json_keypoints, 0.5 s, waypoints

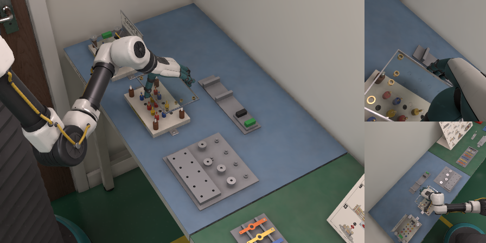R 428 -412 81, 2 -2 -100, 79 -62 2, 96, tips 16 -15 122, 22 111 122, 4 110 123, -13 110 121, -28 115 94. Base. Camera -587 -874 1145, 63 25 -74, 37 -93 -1
{"arm": {"points": [426.2, -410.3, 200.7, 382.7, -376.7, 79.3, 473.9, -448.3, 82.2], "thumb": [15.5, -14.9, 121.8], "index": [21.7, 110.8, 121.6], "middle": [3.7, 109.7, 122.6], "ring": [-12.6, 109.6, 120.8], "little": [-28.1, 115.1, 94.2]}, "base": [0.0, 0.0, 0.000]}

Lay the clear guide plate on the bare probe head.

{"arm": {"points": [401.2, -383.5, 196.2, 357.2, -349.7, 75.1, 448.0, -420.8, 77.2], "thumb": [13.7, -4.5, 124.7], "index": [21.7, 107.4, 122.9], "middle": [4.0, 105.0, 123.4], "ring": [-12.0, 104.9, 122.3], "little": [-28.1, 115.1, 94.3]}, "base": [0.2, 0.0, 0.000]}
